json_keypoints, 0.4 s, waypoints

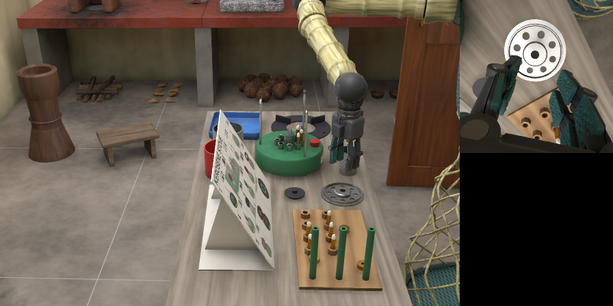R 563 14 130, 0 -1 -100, -43 90 -1, 50. Camera 1159 1412 943, -16 -87 -47, -98 19 -2
{"arm": {"points": [563.5, 15.3, 249.6, 578.3, -17.6, 129.9, 548.1, 45.2, 129.2]}}

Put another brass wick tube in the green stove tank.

{"arm": {"points": [640.9, 156.1, 224.5, 663.3, 128.4, 104.7, 619.6, 182.7, 104.3]}}
